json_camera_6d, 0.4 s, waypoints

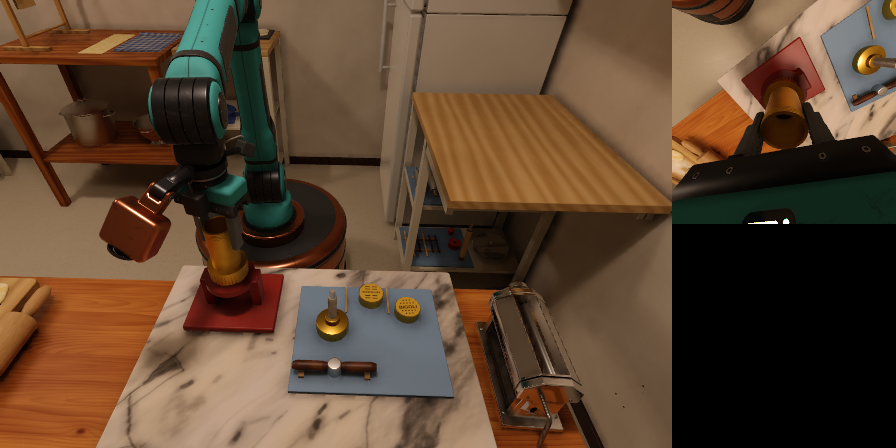R -196 22 640, -1 77 64, 93 24 -28, 50. Camera 628, 1 -77 -64
{"arm": {"position": [-0.196, 0.022, 0.640], "rotation": [0.364, -0.592, 0.719, 0.931, 0.237, -0.277], "gripper": 0.050}}

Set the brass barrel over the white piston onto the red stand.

{"arm": {"position": [-0.195, 0.023, 0.639], "rotation": [0.982, -0.117, 0.151, 0.191, 0.626, -0.756], "gripper": 0.040}}
